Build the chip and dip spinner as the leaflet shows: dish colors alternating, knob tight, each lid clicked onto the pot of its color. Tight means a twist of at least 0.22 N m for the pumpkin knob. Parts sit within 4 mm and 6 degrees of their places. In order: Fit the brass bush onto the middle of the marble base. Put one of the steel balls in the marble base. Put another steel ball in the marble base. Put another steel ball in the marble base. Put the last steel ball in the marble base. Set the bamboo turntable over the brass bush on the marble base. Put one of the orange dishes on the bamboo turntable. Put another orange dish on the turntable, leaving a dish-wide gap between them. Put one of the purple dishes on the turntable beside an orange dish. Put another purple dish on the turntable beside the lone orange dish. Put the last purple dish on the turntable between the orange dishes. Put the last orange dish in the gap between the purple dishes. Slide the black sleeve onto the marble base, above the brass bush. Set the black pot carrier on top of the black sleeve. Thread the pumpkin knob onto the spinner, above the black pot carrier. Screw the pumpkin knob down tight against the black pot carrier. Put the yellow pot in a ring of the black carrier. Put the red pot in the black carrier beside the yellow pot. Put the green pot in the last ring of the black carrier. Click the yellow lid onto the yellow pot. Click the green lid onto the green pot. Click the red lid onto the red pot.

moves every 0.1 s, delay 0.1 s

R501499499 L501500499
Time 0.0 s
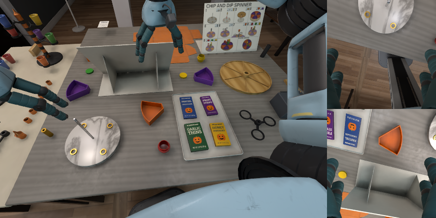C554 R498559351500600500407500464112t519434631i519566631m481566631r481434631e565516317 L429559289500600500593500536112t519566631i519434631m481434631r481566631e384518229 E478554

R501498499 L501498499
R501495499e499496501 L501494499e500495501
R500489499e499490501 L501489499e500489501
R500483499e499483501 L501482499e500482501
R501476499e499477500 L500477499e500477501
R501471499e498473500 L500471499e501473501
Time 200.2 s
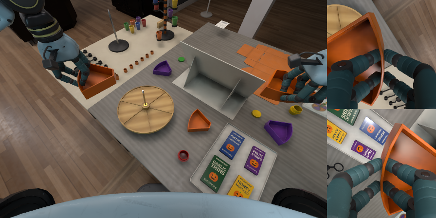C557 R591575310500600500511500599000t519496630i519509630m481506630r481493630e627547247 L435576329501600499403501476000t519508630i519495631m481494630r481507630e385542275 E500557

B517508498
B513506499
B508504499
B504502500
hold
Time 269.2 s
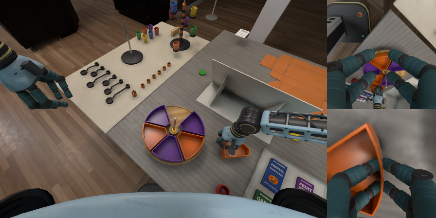C557 R571652304500600500410500543000t519494630i519506631m481506630r481493630e622555264 L425578311526597499500501600016t518516631i519484631m481484631r481516631e373546248 E500557

R470445528500524500500e489485525
R457451540500535500500e476485546
R447459549500542500500
R441470554500546500500
R439481555500548500500
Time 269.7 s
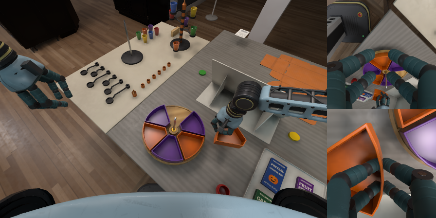C557 R560632316500600500429500571000t519494630i519506631m481506630r481493630e618550273 L425578311526597499500501600016t518516631i519484631m481484631r481516631e373546248 E500557

R437490556500549500500
R437496556501549500500e435503552
R438498556501549500500
R440500555502548501500
R449506546502540501500
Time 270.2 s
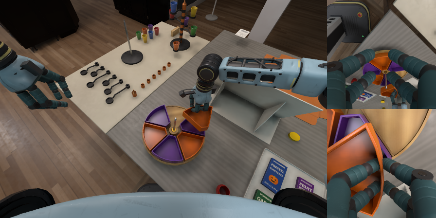C557 R536627338501600499488501599000t519494630i519506631m481506630r481493630e595549296 L426578310526597499500501600016t518516631i519484631m481484631r481516631e374546247 E500557

R466517530502527501500i500457460m500461465r500540465
R482520516502515500500
R495516506
hold
R502503500
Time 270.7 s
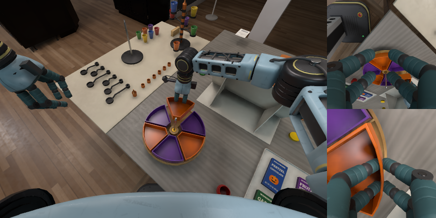C557 R522632350501600499526501597000t519494630i519506631m481506630r481493630e577554303 L426578310526597499500501600016t518516631i519484631m481484631r481516631e374546247 E500557

R501501499
hold
R501501499500500501500
R502508498
R502518497499499502500
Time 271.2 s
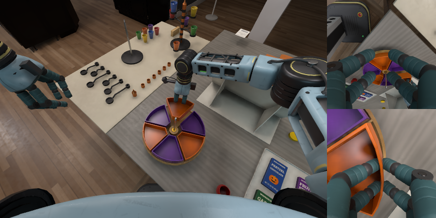C557 R522633351501600500526500597000t519494630i519506631m481506630r481493630e577555303 L426578310526597499500501600016t518516631i519484631m481484631r481516631e374546247 E500557

R502527497
R501530498
R501526499e491512500
R500519499
hold
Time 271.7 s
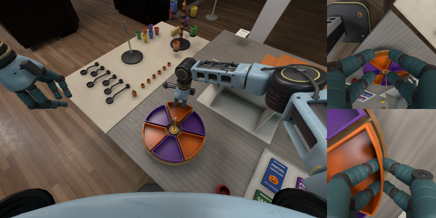C557 R522642350499600499525501597000t519494630i519506631m481506630r481493630e576560302 L426578310526597499500501600016t518516631i519484631m481484631r481516631e374546247 E500557

R501504498
hold
hold
Ri500457459m500461466r500540466
hold
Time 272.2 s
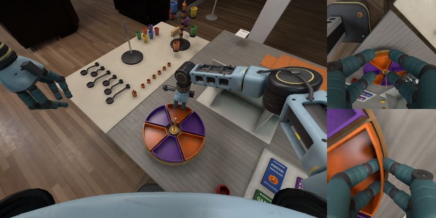C557 R522645350499600499525501597000t519494630i519506631m481506630r481493630e575561303 L426579310526597499500501600016t518516631i519484631m481484631r481516631e374546247 E500557

R501500499t500516491i500474483m500477486r500523486
Rt500501500i500500501m500500499r500500499
Rt500498500i500502500m500502500r500498500
Rt500496500i500504500m500504500r500496500
R501501499t500489500i500512499m500510500r500490500
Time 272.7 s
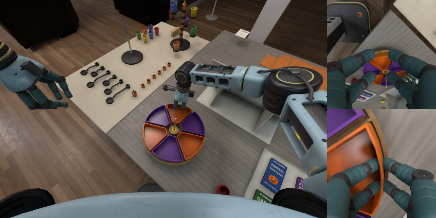C557 R522645350499600499525501597000t519492631i519508632m481508630r481491630e575561303 L426579310526597499500501600016t518516631i519484631m481484631r481516631e374546247 E500557

Rt500480500i500520499m500520500r500480500
Rt500484501i500517500m500516501r500485501
Rt500491501i500510500m500510501
Ri500503500
hold
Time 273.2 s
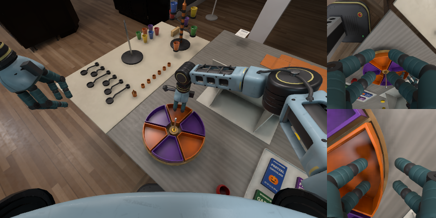C557 R522646350499600499525501597037t519474631i519526631m481525631r481475631e575561302 L426579310526597499500501600016t518516631i519484631m481484631r481516631e374546247 E500557

R501493499t500501500
R501481499
R503466499
R507453498
R518446495e525472496
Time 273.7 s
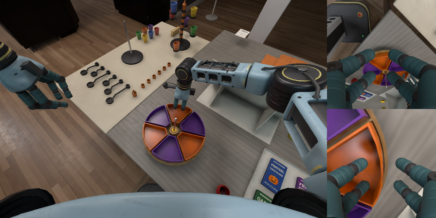C557 R522639350499600499525501597036t519474631i519527631m481526631r481474631e576559302 L426579310526597499500501600016t518516631i519484631m481484631r481516631e374546247 E500557

R535444492499499500500e538469489
R550445489
R560446487499498500500
R563447485
R563447485499498499500
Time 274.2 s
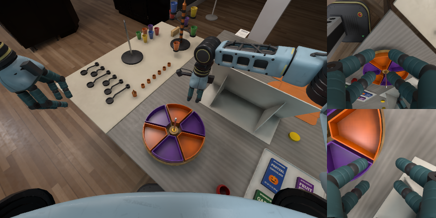C557 R537618347498600500524500597036t519474631i519527631m481526631r481474631e592548298 L426579310526597499500501600016t518516631i519484631m481484631r481516631e374546247 E500557

R563447485499498499500
R563447485499498499500e538482465
R563447485499498499500e534483464
R563447485499498499500e530486464
R564447486e526489465
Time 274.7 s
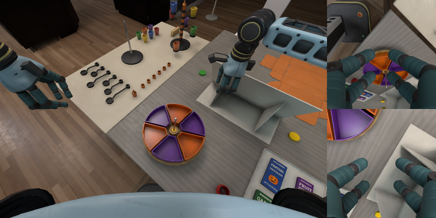C557 R562597342499600500521500598036t519474631i519527631m481526631r481474631e609541283 L426579310526597499500501600016t518516631i519484631m481484631r481516631e373546247 E500557

R563447486499498499500e522491467
R563447486e518492470
R563447485499498499500e515493472
R561449485
R559451486499498499500
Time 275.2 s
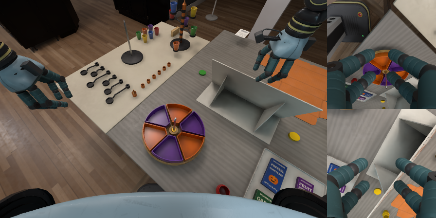C557 R586576336499600500519500598036t519474631i519527631m481526631r481474631e619537270 L425578311526597499500501600016t518516631i519484631m481484631r481516631e373546248 E500557

R552457487
R544463490
R532474492500499499500
R518484495
R508493497
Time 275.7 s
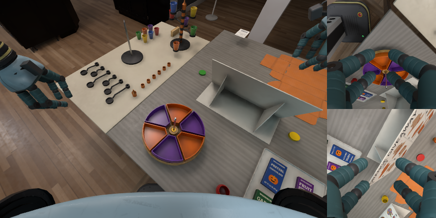C557 R604561332499600500517500599036t519474631i519527631m481526631r481474631e621535264 L425578311526597499500501600016t518516631i519484631m481484631r481516631e373546248 E500557

hold
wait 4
R499499499
hold
hold
hold
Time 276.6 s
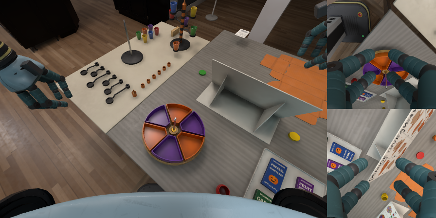C557 R605560332500600500517500599036t519474631i519527631m481526631r481474631e621535263 L425578311526597499500501600016t518516631i519484631m481484631r481516631e373546248 E500557

hold
B499500500
B497498501
R500499498 B493496501
B488493502
B483492502
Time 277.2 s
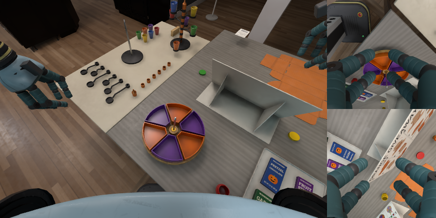C557 R605560332500600500517500599036t519474631i519527631m481526631r481474631e622535263 L426579310526597499500501600016t518516631i519484631m481484631r481516631e374546247 E500557

B479489503
B476487504
B472485505
B468483505
B464481505
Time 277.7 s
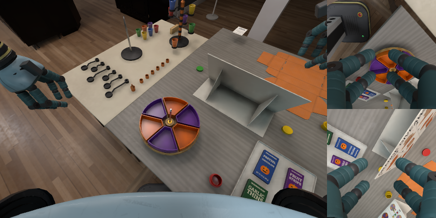C557 R605559332500600500517500599036t519474631i519527631m481526631r481474631e622535263 L426578310526597499500501600016t518516631i519484631m481484631r481516631e373546247 E500557

B461479506
B458477507
B454476507
B451474507
B448472508
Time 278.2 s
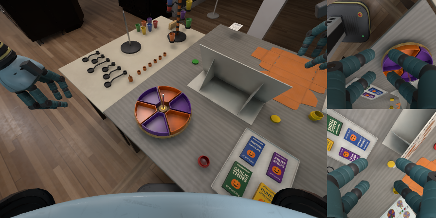C557 R605559332500600500517500599036t519474631i519527631m481526631r481474631e621535263 L426578310526597499500501600016t518516631i519484631m481484631r481516631e373546247 E500557

B446470509
B443469509
B440468509
B438467509
B436466510
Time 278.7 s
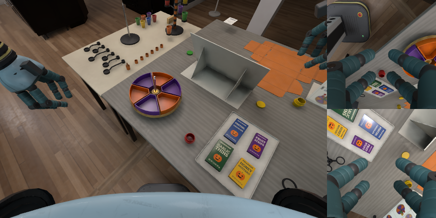C557 R605560332500600500517500599036t519474631i519527631m481526631r481474631e621535263 L426578310526597499500501600016t518516631i519484631m481484631r481516631e373546247 E500557

B435465510
B433464510
B432463510
B431463511
B430462511
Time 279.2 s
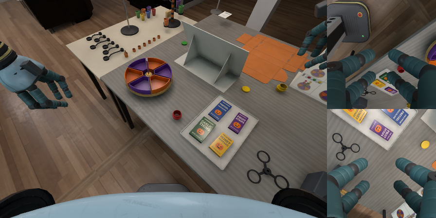C557 R605559332500600500517500599036t519474631i519527631m481526631r481474631e621535263 L426578310526597499500501600016t518516631i519484631m481484631r481516631e374546247 E500557

B430462511
B429462511
B429462511
B430462510
B431463510
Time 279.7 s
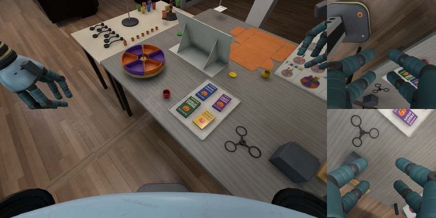C557 R605560332500600500517500599036t519474631i519527631m481526631r481474631e621535263 L425578311526597499500501600016t518516631i519484631m481484631r481516631e373546248 E500557

B431463510
B432463511
B433464511
B435465510
B436466509
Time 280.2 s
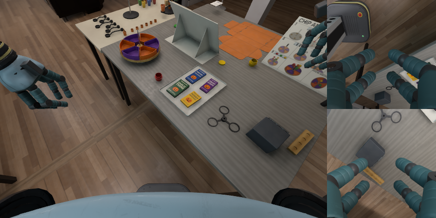C557 R605560332500600500517500599036t519474631i519527631m481526631r481474631e621535264 L425578311526597499500501600016t518516631i519484631m481484631r481516631e373546248 E500557

B438467509
B440468509
B443469509
B446470509
B448472508
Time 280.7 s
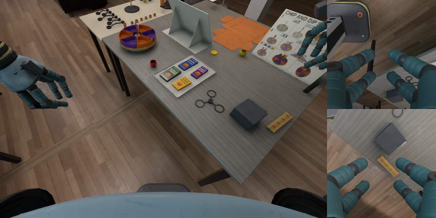C557 R605560332500600500517500599036t519474631i519527631m481526631r481474631e621535264 L425578311526597499500501600016t518516631i519484631m481484631r481516631e373546248 E500557

B451474507
B454476507
B458477507
B461479506
B465481505
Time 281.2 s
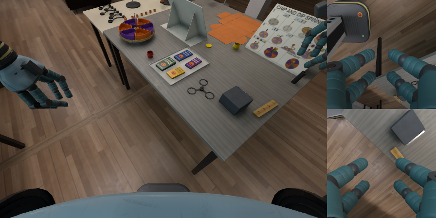C557 R605560332500600500517500599036t519474631i519527631m481526631r481474631e621535264 L425578311526597499500501600016t518516631i519484631m481484631r481516631e373546248 E500557

B468483505
B472485505
B476488504
B480490503
B484492502
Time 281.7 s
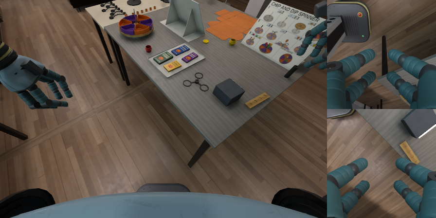C557 R605560332500600500517500599036t519474631i519527631m481526631r481474631e621535264 L425578311526597499500501600016t518516631i519484631m481484631r481516631e373546248 E500557

B489493502
B493496501
hold
hold
hold
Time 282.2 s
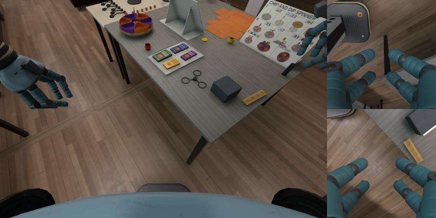C557 R605560333500600500517500599036t519474631i519527631m481526631r481474631e621535264 L425578311526597499500501600016t518516631i519484631m481484631r481516631e373546248 E500557

B500499500
B499497502
B499493503
B499489505
B499484507
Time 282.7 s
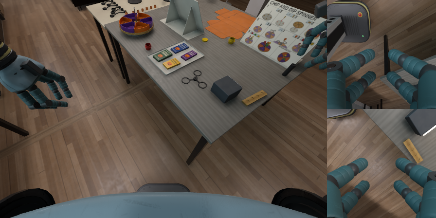C557 R606559332500600500517500599036t519474631i519527631m481526631r481474631e622535263 L426578310526597499500501600016t518516631i519484631m481484631r481516631e374546248 E500557

B498480510
B498476512
B498472513
B498468515
B497465517
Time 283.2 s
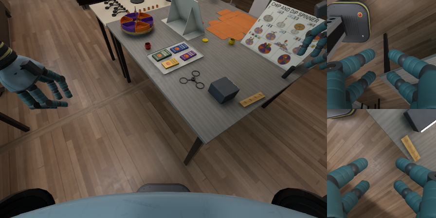C557 R606559332500600500517500599036t519474631i519527631m481526631r481474631e622535263 L426578311526597499500501600016t518516631i519484631m481484631r481516631e374546248 E500557

B497461519
B497458520
B497454522
B496451523
B496447525
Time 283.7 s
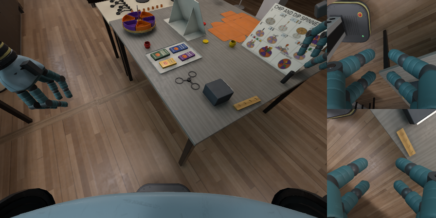C557 R606559332500600500517500599036t519474631i519527631m481526631r481474631e622535264 L426578311526597499500501600016t518516631i519484631m481484631r481516631e374546248 E500557

B496445526
B497442528
B496439529
B496436530
B496434531
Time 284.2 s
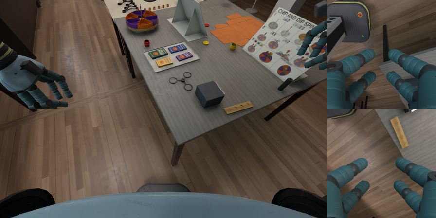C557 R606559332500600500517500599036t519474631i519527631m481526631r481474631e622535264 L426578311526597499500501600016t518516631i519484631m481484631r481516631e374546248 E500557

B496433532
B496431533
B496429534
B496427535
B495427535
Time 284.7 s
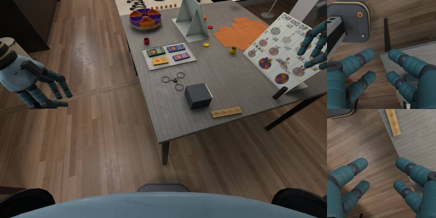C557 R605559332500600500517500599036t519474631i519527631m481526631r481474631e622535264 L426578311526597499500501600016t518516631i519484631m481484631r481516631e374546248 E500557

B495426535
B496425536
B496424536
B496424536
B495424536
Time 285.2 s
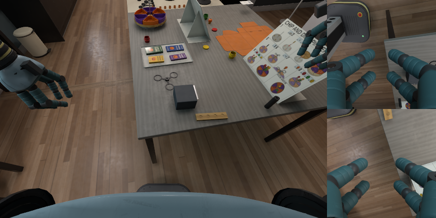C557 R605559332500600500517500599036t519474631i519527631m481526631r481474631e621535264 L426578311526597499500501600016t518516631i519484631m481484631r481516631e373546248 E500557

B495424536
B495425536
B496425536
B496426535
B496427534
